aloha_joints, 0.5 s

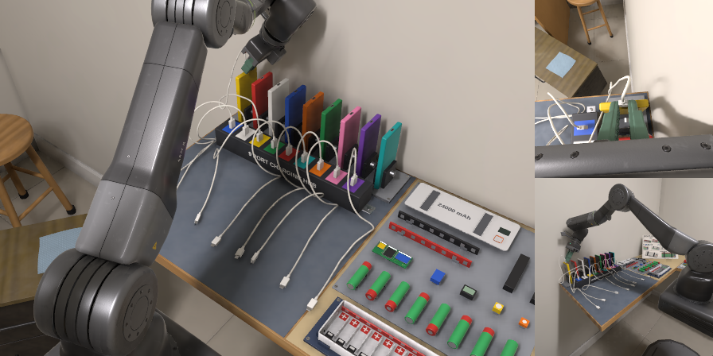R joints -19 63 35 35 71 -80, 748 304 173, 1 58 -81, 100 -1 1, 11. Torso joints 529. Base. Camera -119 -424 836, 58 46 -67, 60 -80 -2
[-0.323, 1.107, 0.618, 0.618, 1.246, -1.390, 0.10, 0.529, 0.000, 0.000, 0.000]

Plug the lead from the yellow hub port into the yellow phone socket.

[-0.328, 1.121, 0.620, 0.604, 1.238, -1.386, 0.00, 0.528, 0.000, 0.000, 0.000]
